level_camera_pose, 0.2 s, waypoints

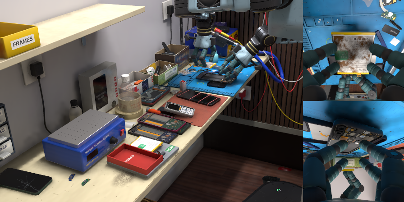R 276 602 1545, -71 70 6, -9 0 -100, 18, tips 19 -16 131, 19 17 131, -19 18 131, -19 -18 131. L 195 578 1599, 0 100 0, 53 0 85, 46, tips 19 30 114, 19 -31 115, -19 -31 115, -19 31 115. Base. Camera 645, -2 42 91, 100 5 0
R569650636429570506491500400018t500500500i500500500m500500500r500500500 L549644650500600500553500585046t500500500i500500500m500500500r500500500 B500500500

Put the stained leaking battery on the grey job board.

R569653636430571506492500400031t501495502i500507502 L549645650500600500553500585031t500481490i500528484m500528484r500472484
